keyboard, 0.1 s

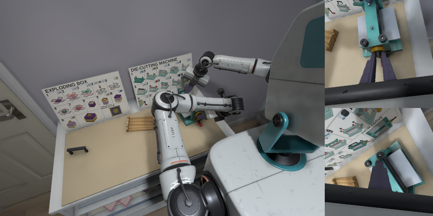R 104 664 742, -33 93 13, 87 36 -33, 0. L 171 703 585, -38 81 46, 89 18 41, 16. Base. Camera 784, -4 73 69, 100 6 0

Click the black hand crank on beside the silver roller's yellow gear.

L> d1 s2 x15
